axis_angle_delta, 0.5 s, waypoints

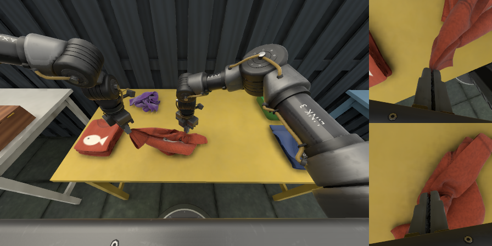R 539 -12 870, 0 0 -100, -65 -76 0, 3. L 440 239 1003, 1 0 -100, -65 -76 0, 2. Base. Camera 128 0 1417, 65 0 -76, 0 -100 0

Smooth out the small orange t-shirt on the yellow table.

right position: -0.1 0.5 -0.3; rotation: 0.52 0.42 0.75 0.5; gripper: 0.1
left position: 0.0 0.3 -0.1; rotation: -0.05 0.74 0.67 0.7; gripper: 0.0
base: 0.0 0.0 0.0
